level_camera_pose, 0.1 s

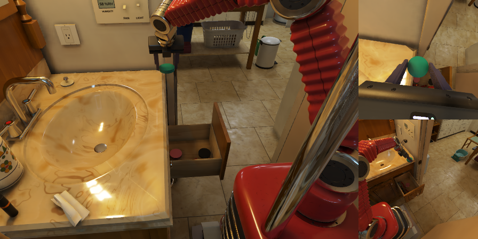R -56 433 882, -4 86 51, 100 0 8, 67. Camera 1440, 0 64 77, 100 1 0
R486608471496586551600500508067

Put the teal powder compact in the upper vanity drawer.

R489608470496586550600500507062
